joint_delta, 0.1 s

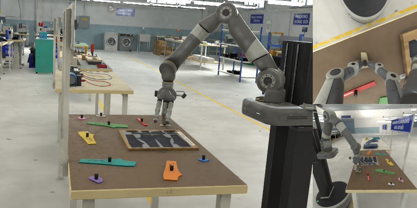R joints 45 33 12 110 -16 44 -105, 489 -279 32, 3 6 -100, 47 88 7, 11, tips 0 -17 176, 30 125 157, 0 17 178, -30 125 157. Torso joints 747. Base. Camera 1218 1760 524, -31 -93 -19, -95 30 6

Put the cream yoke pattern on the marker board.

R500500500500500500500489t500503499i500497503m500495498r500497503 B500500500
